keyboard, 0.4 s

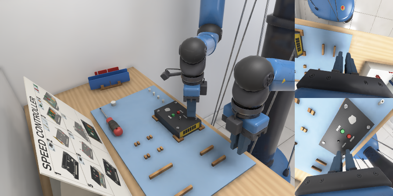R 102 491 597, 0 100 0, 20 0 98, 15. L 198 471 410, 0 100 0, 51 0 -86, 12. Camera 566, -6 57 82, 99 10 0

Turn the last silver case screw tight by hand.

R> d13 f2 s6 q32
